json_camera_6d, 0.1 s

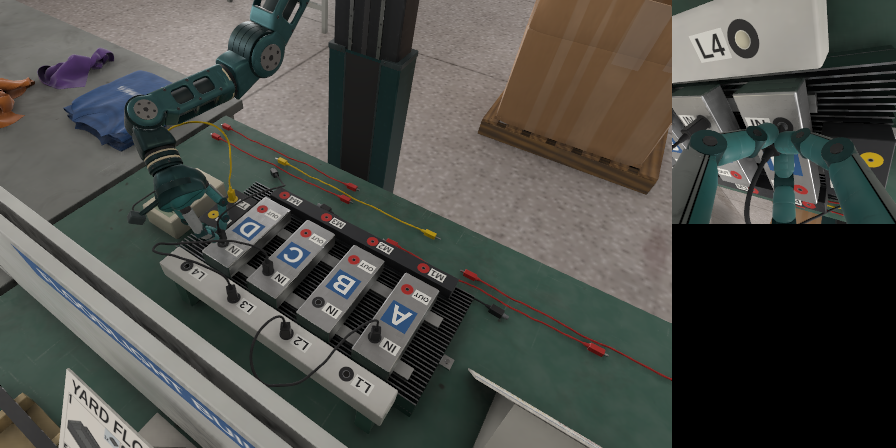R -244 16 833, 35 70 62, -22 -58 78, 4, tips 0 -15 151, 0 0 148, -14 8 151. Base. Camera 769, 3 -67 -74
{"arm": {"position": [-0.244, 0.016, 0.833], "rotation": [-0.911, 0.410, 0.047, -0.220, -0.579, 0.785], "gripper": 0.004, "thumb": [0.000, -0.015, 0.151], "index": [0.000, 0.000, 0.148], "middle": [-0.014, 0.008, 0.151]}, "base": [0.000, 0.000, 0.000]}

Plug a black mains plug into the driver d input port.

{"arm": {"position": [-0.243, 0.019, 0.836], "rotation": [-0.908, 0.414, 0.058, -0.218, -0.589, 0.778], "gripper": 0.009, "thumb": [0.000, 0.006, 0.139], "index": [-0.017, -0.010, 0.134], "middle": [0.010, -0.008, 0.133]}, "base": [0.000, 0.000, 0.000]}
